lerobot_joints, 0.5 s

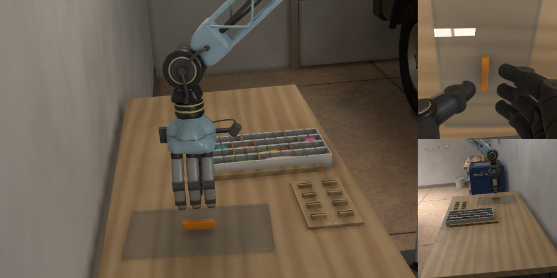R joints -31 80 -43 76 -113 -49 84, 840 92 95, 2 4 -100, 46 89 5, 30, tips 0 -29 176, 30 24 178, 0 24 178, -30 24 178. Torso joints 813. Camera 1320 1208 723, -39 -84 -38, -89 45 -7
{"j1.pos": -30.9, "j2.pos": 80.1, "j3.pos": -43.4, "j4.pos": 75.8, "j5.pos": -113.1, "j6.pos": -49.5, "j7.pos": 84.3, "grip.pos": 19, "thumb_x.pos": 0.0, "thumb_y.pos": -28.9, "thumb_z.pos": 175.8, "index_x.pos": 30.3, "index_y.pos": 23.7, "index_z.pos": 178.2, "middle_x.pos": 0.0, "middle_y.pos": 24.0, "middle_z.pos": 178.1, "ring_x.pos": -30.3, "ring_y.pos": 24.2, "ring_z.pos": 178.4, "t1.pos": 812.9}

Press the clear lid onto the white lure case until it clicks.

{"j1.pos": -29.9, "j2.pos": 83.7, "j3.pos": -42.3, "j4.pos": 73.0, "j5.pos": -111.7, "j6.pos": -48.0, "j7.pos": 84.3, "grip.pos": 15, "thumb_x.pos": 0.0, "thumb_y.pos": -23.6, "thumb_z.pos": 175.3, "index_x.pos": 30.3, "index_y.pos": 20.5, "index_z.pos": 177.7, "middle_x.pos": 0.0, "middle_y.pos": 21.7, "middle_z.pos": 177.6, "ring_x.pos": -30.3, "ring_y.pos": 21.4, "ring_z.pos": 177.9, "t1.pos": 813.0}
